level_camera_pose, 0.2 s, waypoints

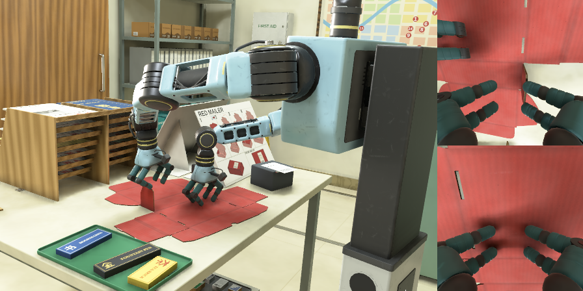R -26 517 1324, 0 100 0, -68 0 -74, 39, tips 19 -27 112, 19 28 112, -19 28 112, -19 -28 112. L -181 447 1266, 11 99 12, -67 16 -72, 33, tips 19 24 109, 19 -25 111, -19 -25 111, -19 24 109. Base. Camera 516, 1 23 97, 100 -5 0
R493629581500600500432500426039t500500500i500500500m500500500r500500500 L455612567511599512433516428033t500500500i500500500m500500500r500500500 B500500500

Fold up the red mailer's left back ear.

R494632581500600500432500426044t500497502i500507503m500505503r500498501 L461616574512598513433518428037t500503503r500502503
